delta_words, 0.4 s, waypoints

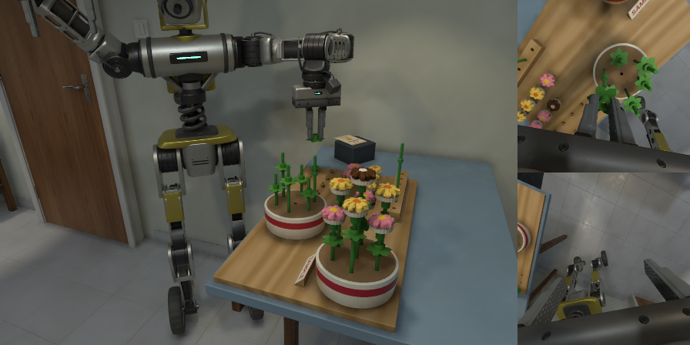R -433 20 885, 0 100 0, -98 0 -20, 110. L 132 292 908, 0 100 0, -100 0 -9, 15. Base. Camera 572, -2 40 92, 100 4 0

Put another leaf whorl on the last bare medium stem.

L down 39 near 5 tipaway 0 close 6 B500500500
